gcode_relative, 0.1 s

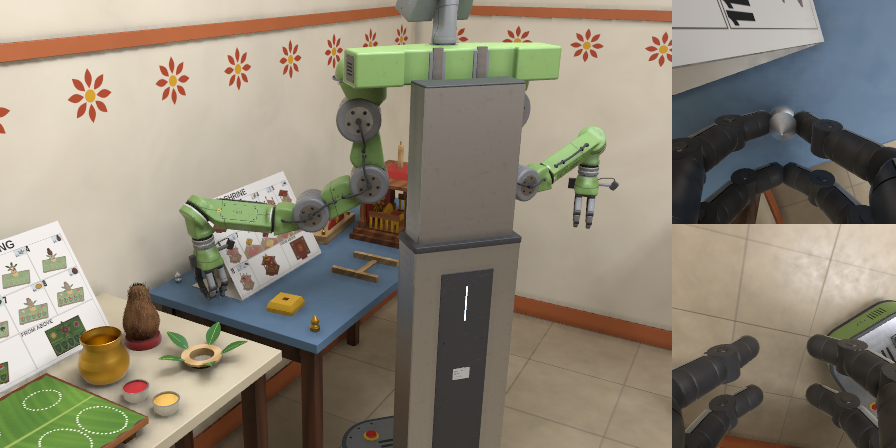R 182 -563 160, 0 0 -100, -84 54 0, 30, tips 19 -23 147, 18 23 147, -18 23 146, -18 -23 146. L 233 573 39, 6 -12 -99, -92 -38 0, 10, tips 19 12 147, 18 -14 147, -18 -6 143, -18 6 143. Base. Camera -1577 726 895, 90 -26 -34, -27 -96 0

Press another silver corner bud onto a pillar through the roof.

T1 G91 G1 X0.0 Y0.0 Z0.0 A0.0 B0.0 C0.0 S29.9
T2 G91 G1 X1.1 Y1.2 Z24.9 A-0.2 B0.1 C0.3 S0.0
T2 M100 (middle) 0.0 -0.9 1.0
